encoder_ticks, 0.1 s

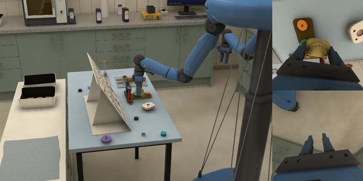R joints 10 30 76 0 -106 60, 600 -308 106, 0 0 -100, 94 34 0, 33. L joints 37 19 86 0 -105 23, 455 497 65, -1 0 -100, -86 50 0, 72. Torso joints 789. Base. Camera -1462 1415 1065, 82 -38 -42, -42 -91 0
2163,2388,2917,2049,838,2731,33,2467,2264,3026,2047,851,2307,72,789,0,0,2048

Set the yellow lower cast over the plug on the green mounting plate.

2163,2387,2918,2050,838,2731,33,2440,2305,2964,2053,874,2467,62,789,0,0,2048
